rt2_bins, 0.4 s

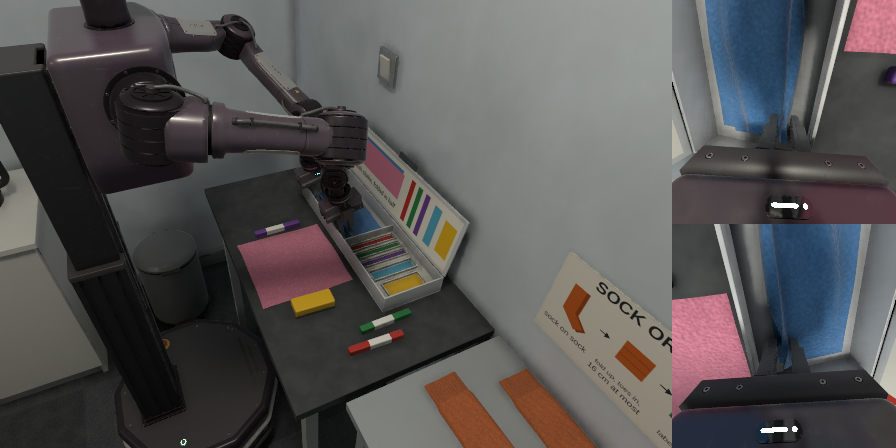R 509 -60 22, 21 0 -98, 98 -1 21, 17. L 508 111 22, 21 0 -98, -98 0 -21, 17. Base. Camera 56 -884 847, 34 68 -65, 90 -43 3

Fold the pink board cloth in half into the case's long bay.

0 123 128 134 128 147 128 215 123 128 135 129 148 128 216 128 128 128
